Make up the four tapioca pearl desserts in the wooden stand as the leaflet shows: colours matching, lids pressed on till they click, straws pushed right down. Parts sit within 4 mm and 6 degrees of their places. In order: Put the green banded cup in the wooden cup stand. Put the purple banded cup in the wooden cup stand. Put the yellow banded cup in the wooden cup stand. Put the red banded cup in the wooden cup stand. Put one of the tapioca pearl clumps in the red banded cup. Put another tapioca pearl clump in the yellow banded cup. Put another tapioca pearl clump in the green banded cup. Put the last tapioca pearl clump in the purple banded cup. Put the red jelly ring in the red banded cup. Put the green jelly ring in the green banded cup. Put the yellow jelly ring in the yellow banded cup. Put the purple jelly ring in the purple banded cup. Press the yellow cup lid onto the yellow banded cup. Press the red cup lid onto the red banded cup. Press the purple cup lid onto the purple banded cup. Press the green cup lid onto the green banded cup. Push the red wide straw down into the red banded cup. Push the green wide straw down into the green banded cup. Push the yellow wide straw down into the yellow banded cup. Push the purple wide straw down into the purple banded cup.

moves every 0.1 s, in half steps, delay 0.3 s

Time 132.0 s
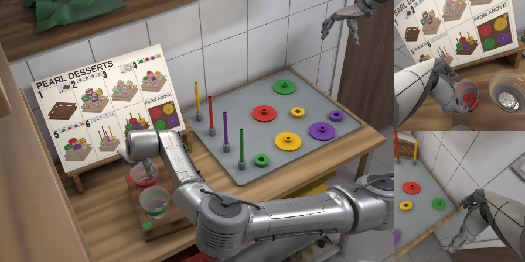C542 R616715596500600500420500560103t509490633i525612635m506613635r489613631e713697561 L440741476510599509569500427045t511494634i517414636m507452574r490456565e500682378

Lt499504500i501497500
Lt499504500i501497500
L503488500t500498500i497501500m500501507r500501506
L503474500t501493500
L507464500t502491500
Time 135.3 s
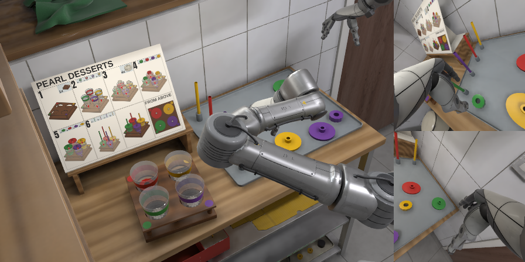C542 R616715596500600500420500560103t509490633i525612635m506613635r489613631e713697561 L535743505500600500597500476039t512487634i516412636m507453581r490456571e502677432

L501556498e500538520
L500524497502500501500e500516507
Le502506504
hold
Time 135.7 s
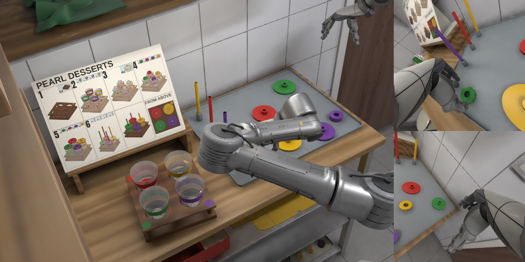C542 R616715596500600500420500560103t509490633i525612635m506613635r489613631e713697561 L535762505500600500598500480039t512487634i516412636m507453581r490456571e501689438

hold
hold
hold
hold
L500498497
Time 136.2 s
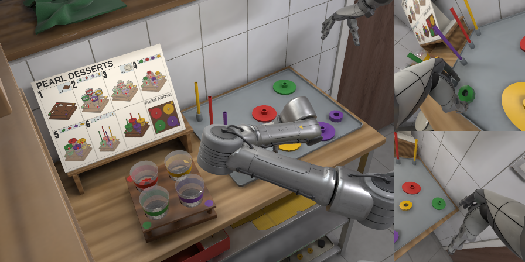C542 R616715596500600500420500560103t509490633i525612635m506613635r489613631e713697561 L535763505500600500598500480039t512487634i516412636m507453581r490456571e501689438

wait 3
L498514499
L497528498
L498532496
L500526497
L501518498
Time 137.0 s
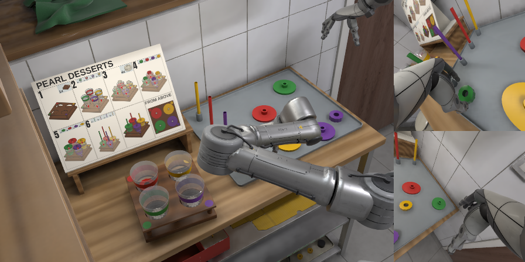C542 R616715596500600500420500560103t509490633i525612635m506613635r489613631e713697561 L535765505500600500598500480039t512487634i516412636m507453581r490456571e501691438

L501510498
hold
hold
hold
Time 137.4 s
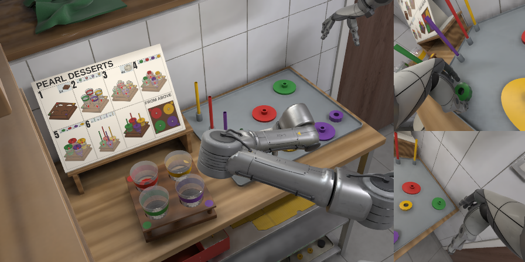C542 R616715596500600500420500560103t509490633i525612635m506613635r489613631e713697561 L535770505500600500598500480039t512487634i516412636m507453581r490456571e501694439

Lt500498500i500503500
Lt501497500i500505500
Li500505500
Lt500498500i500505500
Lt500498500i500505500
Lt501498500i500505500
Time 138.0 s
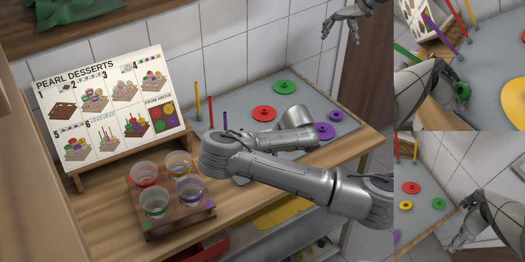C542 R616715596500600500420500560103t509490633i525612635m506613635r489613631e713697561 L535770505500600500598500480034t513485634i516416636m507453581r490456571e501694439

Lt501497500i500505500
Lt501496500i500505500
Lt500500501i500502499
Lt500497500i500505499m500500498r500500498
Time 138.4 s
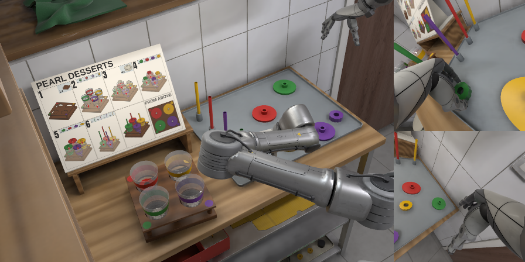C542 R616715596500600500420500560103t509490633i525612635m506613635r489613631e713697561 L535770505500600500598500480029t513482634i516422636m507453580r490456571e501694439

L500494497t500496499m500500497r500500497
L500482497t500495499m500500496r500500497
L501454498t500495499i500504499m500500497r500500497
L501420498500502500500t500495500m500500497e502448484
L500396497500504500500t500495500r500499498e505432476
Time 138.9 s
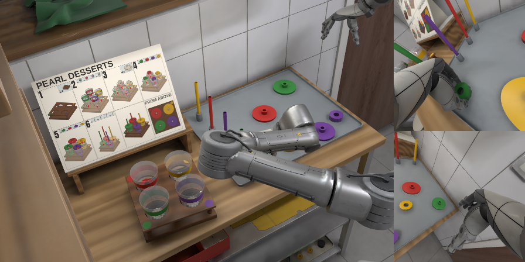C542 R616715596500600500420500560103t509490633i525612635m506613635r489613631e713697561 L535769505500600500598500480028t513482634i516423635m507453577r490456569e501693439

L500388497500506500500e509430474
L497388498e510432473
L495390496498504499500
L492390497497506500500
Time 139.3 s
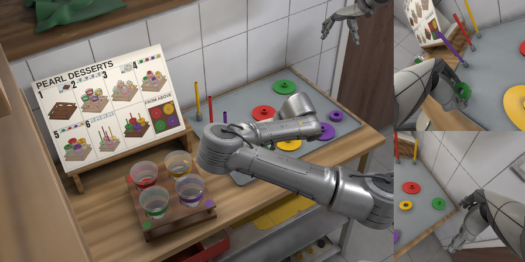C542 R616715596500600500420500560103t509490633i525612635m506613635r489613631e713697561 L535750505500600501597500477027t513481634i516423635m507453574r490456566e502681434

L490390497499506502500
L486400495500504500500t500497500i501504500m500500499
L482418494500504500500t500497500
L480444493500504500500t499496499i500505499
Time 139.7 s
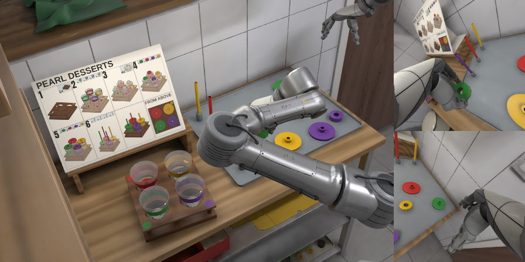C542 R616715596500600500420500560103t509490633i525612635m506613635r489613631e713697561 L534729505500600500597500474027t513481634i516423635m507453574r490455566e504668427

L482472494t500495499i500505499
L471490489t499495499
L444498479500502500500t500495500
L422502465t499495500e485516432
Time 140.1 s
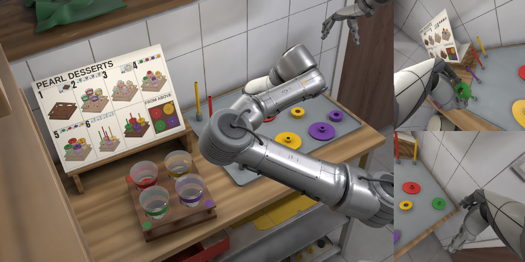C542 R616715596500600500420500560103t509490633i525612635m506613635r489613631e713697561 L530714504500600500596500471027t513481634i516424635m507453573r490455566e504664421

L410506451500498500500t499495500e486518421
L407508444502492501500t499495499e491520421
L409510441502490501500t499495499
L412512438499488502500t499495499
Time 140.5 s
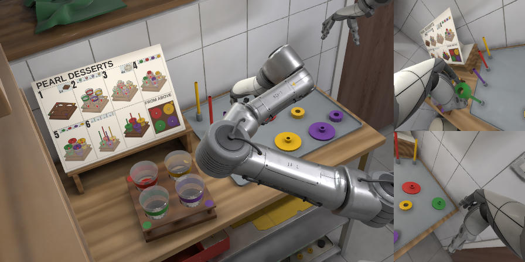C542 R616715596500600500420500560103t509490633i525612635m506613635r489613631e713697561 L517714499500600500596500470026t513481634i516424635m507453573r490455566e502667408

L413512436499486502500t499495499
L414514434502486501500t499495500
L415516433502484501500t499496500
L415514433499482502500t499496500
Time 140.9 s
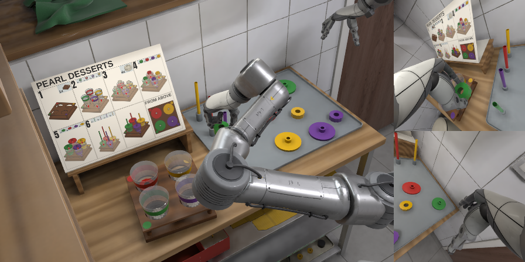C542 R616715596500600500420500560103t509490633i525612635m506613635r489613631e713698561 L497717487500600500597500478026t513480634i516424635m507453573r490455566e501672392

L418514432499482502500t499495499
L418516432500482500500t499495499e512506454
L421516432502482501500t499495499
L419514431500480503500t499496499
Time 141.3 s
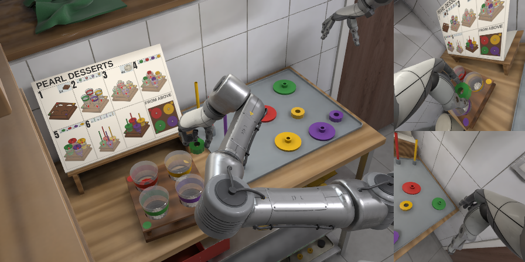C542 R616715596500600500420500560103t509490633i525612635m506613635r489613631e713698561 L476721472500600500600500491026t513480634i516424635m507453573r490455566e503675379

L420516429499480502500t499496499
L429520438499482502500t499496500
L446528453500486503500t499496500
L465542467500488503500t499495500
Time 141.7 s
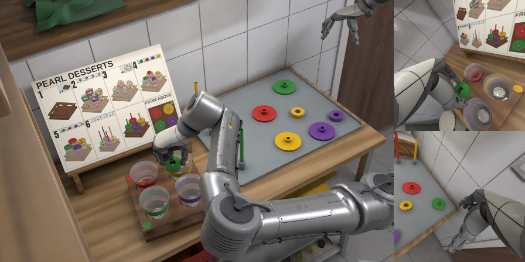C542 R616715596500600500420500560103t509490633i525612635m506613635r489613631e713697561 L461724459501600500600499503026t514480634i516424635m507453573r490455566e505676370

L481558481500492500500t499495499
L492558491500496500500t499495499
L498542496t499496499
L502522497t499496499
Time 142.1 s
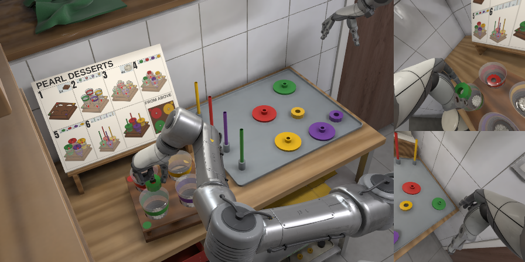C542 R616715596500600500420500560103t509490633i525612635m506613635r489613631e713697561 L450732450500600500599500513026t513480634i516424635m507453573r490455566e505678368

L504510498t499496500
L503504500t499496500
Lt499495500
L503498500t499495499
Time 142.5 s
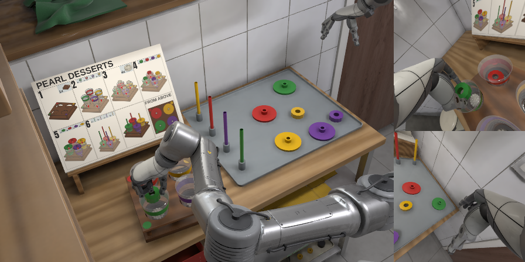C542 R616715596500600500420500560103t509490633i525612635m506613635r489613631e713697561 L449741449501600500599500514026t513481634i516424635m507453573r490455566e505680368

Lt499495499
Lt499496499
Lt499496499
Lt499496500
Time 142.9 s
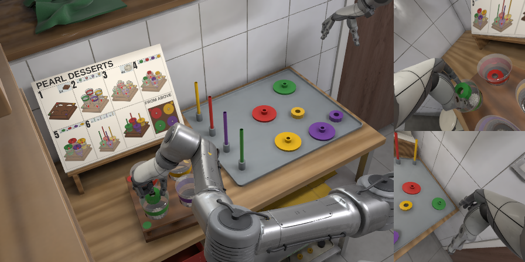C542 R616715596500600500420500560103t509490633i525612635m506613635r489613631e713697561 L449741450500600500599500514025t513480634i516424635m507453573r490455566e505680368

Lt499496500
Lt499495500
L504498501t499495499
Lt499495499
Lt499496499
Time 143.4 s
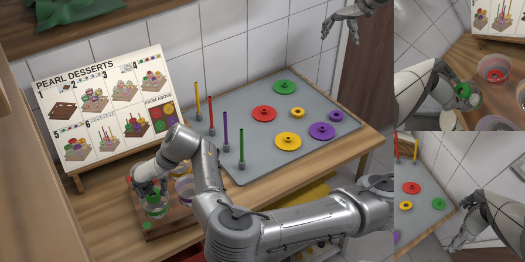C542 R616715596500600500420500560103t509490633i525612635m506613635r489613631e713697561 L449741450500600500599500514026t513481634i516425635m507453573r490455566e505680368

Lt499496499
Lt499496499
Lt499505500i499498500
Lt499506500i499497500
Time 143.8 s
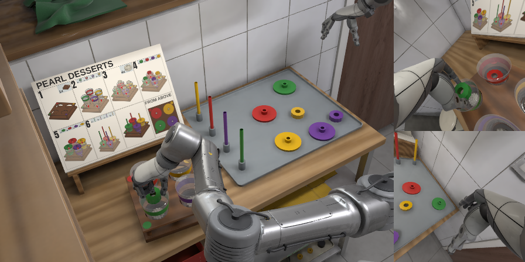C542 R616715596500600500420500560103t509490633i525612635m506613635r489613631e713697561 L449741450500600500599500514026t513480634i516424635m507453573r490455566e505680368

Lt499506500
Lt499506500i501497500
Lt499506500i501497500
Lt499505500
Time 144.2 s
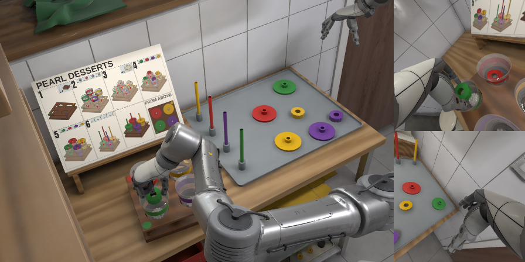C542 R616715596500600500420500560103t509490633i525612635m506613635r489613631e713697561 L449741450500600500599500514031t513485634i516422635m507453573r490455566e505680368

Li501497500
Lt500503500i501497500
Li501497500
Lt500502500i501497500
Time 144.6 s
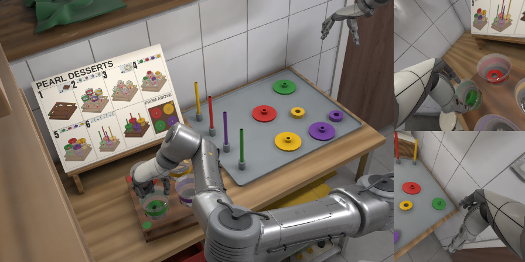C542 R616715596500600500420500560103t509490633i525612635m506613635r489613631e713697561 L449741450500600500599500514040t512492634i517418635m507453573r490455566e505680368

Lt500502500i501497500
Lt500502500i501497500
Lt500502500i501497500
L503494500t500499500i498498500m500500507r500501506
L503482500t501496500
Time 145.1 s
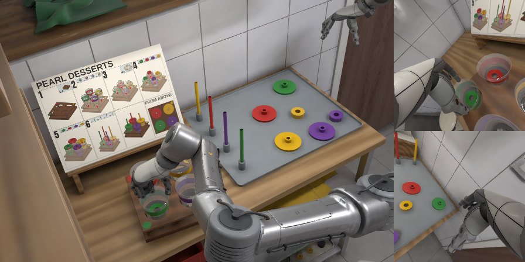C542 R616715596500600500420500560103t509490633i525612635m506613635r489613631e713697561 L449741450500600500599500514047t511496634i519413635m507453573r490455566e505680368

L506468502
L517462507500504500500t500496500
L530462517500508500500t501496500
L554464535500514500500
L577466551500520500500t501497500e496488519
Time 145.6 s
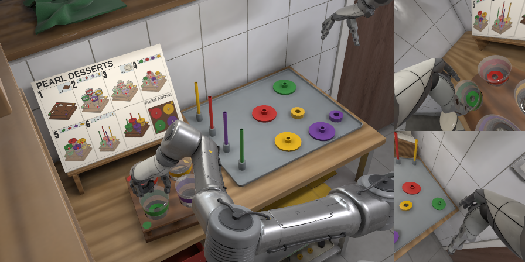C542 R616715596500600500420500560103t509490633i525612635m506613635r489613631e713697561 L450737450500600500599500514044t512492634i516411635m507453580r490456572e505679368

L589470561500522500500t500499500i500503500r500500499e493486527
L591472565500524500500t500498500i500505500m500500497r500500497
L591478565500522500500t500499500i500499500m500499500r499500500
L590482566500522500500t500499500m500500501r500500501
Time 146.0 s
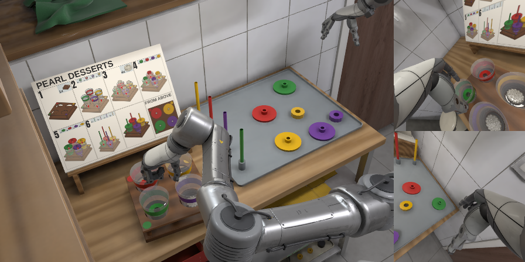C542 R616715596500600500420500560103t509490633i525612635m506613635r489613631e713697561 L462730458500600500600500502040t512488634i516412635m507453580r490456572e505677370

L591486569500522497500
L590488571500520497500
L590490571501518498500e487486575
L588494572501518498500e489484579
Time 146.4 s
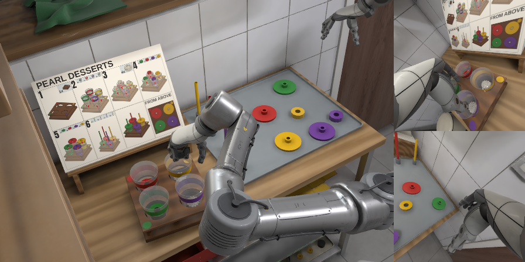C542 R616715596500600500420500560103t509490633i525612635m506613635r489613631e713697561 L481726472499600500599501486039t512487634i516412635m507453580r489456571e502675379

L586494573500516500500
L586498573500516500500
L586502573501514498500
L584502574501512498500e504492600
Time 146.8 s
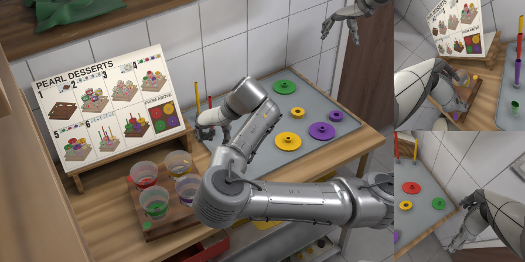C542 R616715596500600500420500560103t509490633i525612635m506613635r489613631e713697561 L500724487500600500596500473039t512487634i516411635m507453580r490456571e500673396

L582504575500512500500e510492604
L583506576500512500500e515496605
L582510578501510498500e521500607
L580512576501508498500
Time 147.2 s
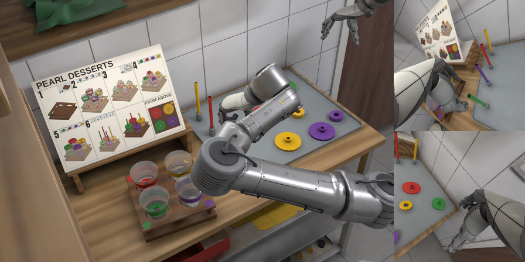C542 R616715596500600500420500560103t509490633i525612635m506613635r489613631e713697561 L520725505499600500593501463039t512487634i516411635m507453580r490456571e501671417

L578512577501508498500
L578514577503508500500
L576516576503508500500
L576518576502508501500e549510596
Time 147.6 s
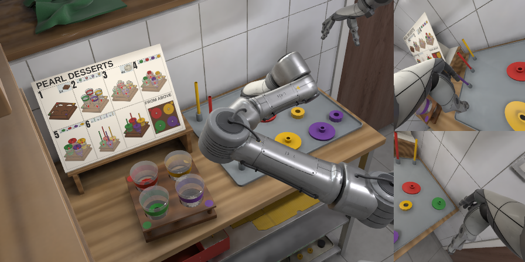C542 R616715596500600500420500560103t509490633i525612635m506613635r489613631e713697561 L537728522500600499590500457039t512487634i516411635m507453580r490456571e507671439

L575518577502506501500e556510593
L574520579503506500500e559516588
L571524579e562524585
L569524578503504500500e564524579
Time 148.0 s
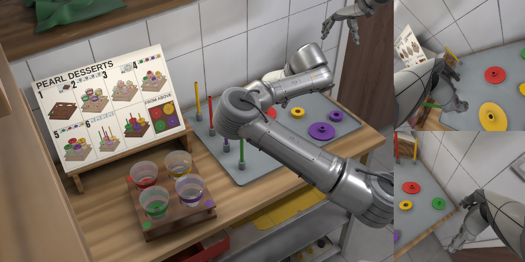C542 R616715596500600500420500560103t509490633i525612635m506613635r489613631e713697561 L552731536499600499588500453039t512487634i516411635m507453580r490456571e517673459

L564528572503504500500e562526571
L555534563503504500500
L542552548503504500500
L531572535
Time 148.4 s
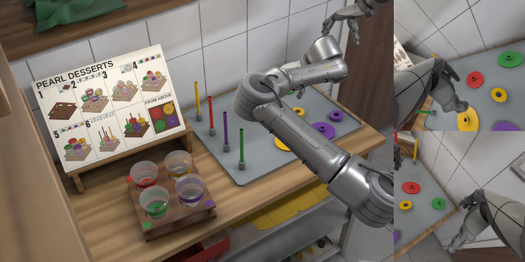C542 R616715596500600500420500560103t509490633i525612635m506613635r489613631e713697561 L567737554500600499587500450039t512487634i516411635m507453580r490456571e531677476

L517592520503502500500
L509596512e513562522
L500572503e506544512
L498538499
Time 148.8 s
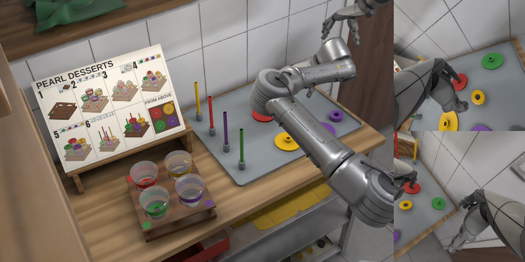C542 R616715596500600500420500560103t509490633i525612635m506613635r489613631e713697561 L577752564500600499586500448039t512487634i516411635m507453580r490456571e539687485

L496514495
hold
hold
hold
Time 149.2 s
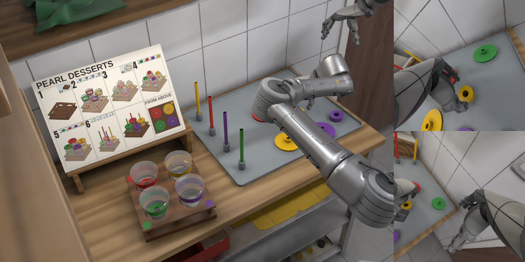C542 R616715596500600500420500560103t509490633i525612635m506613635r489613631e713697561 L577763565500600500585500448039t512487634i516411635m507453580r490456571e540693486

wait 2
L498498496
hold
L498498496
hold
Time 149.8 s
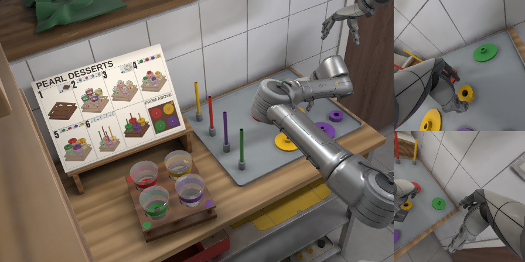C542 R616715596500600500420500560103t509490633i525612635m506613635r489613631e713697561 L577763565500600500585500448039t512487634i516411635m507453580r490456571e539693486

hold
hold
L497512498
L497526498
L497532498
